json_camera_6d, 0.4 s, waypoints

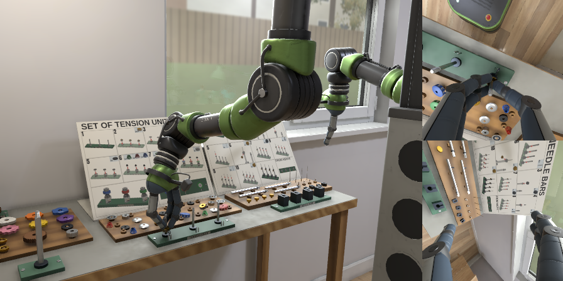R 355 -58 1242, -29 58 76, -39 -80 46, 126, tips 0 -75 146, 12 74 147, -12 74 147. L -116 206 920, 2 97 23, -63 19 -76, 0, tips 0 8 144, 12 -9 147, -12 -8 146. Base. Camera 423, 2 -98 -19
{"right": {"position": [0.355, -0.058, 1.242], "rotation": [-0.874, 0.157, -0.459, -0.387, -0.797, 0.464], "gripper": 0.126, "thumb": [0.000, -0.075, 0.146], "index": [0.012, 0.074, 0.147], "middle": [-0.012, 0.074, 0.147]}, "left": {"position": [-0.116, 0.206, 0.920], "rotation": [0.780, 0.131, -0.612, -0.626, 0.192, -0.756], "gripper": 0.000, "thumb": [0.000, 0.008, 0.144], "index": [0.012, -0.009, 0.147], "middle": [-0.012, -0.008, 0.146]}, "base": [0.000, 0.000, 0.000]}

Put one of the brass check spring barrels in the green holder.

{"right": {"position": [0.355, -0.058, 1.242], "rotation": [-0.874, 0.156, -0.459, -0.386, -0.797, 0.464], "gripper": 0.126, "thumb": [0.000, -0.075, 0.146], "index": [0.012, 0.074, 0.147], "middle": [-0.012, 0.074, 0.147]}, "left": {"position": [-0.116, 0.215, 0.922], "rotation": [0.789, 0.128, -0.601, -0.615, 0.193, -0.765], "gripper": 0.000, "thumb": [0.000, 0.002, 0.142], "index": [0.012, -0.003, 0.144], "middle": [-0.012, -0.002, 0.144]}, "base": [0.000, 0.000, 0.000]}
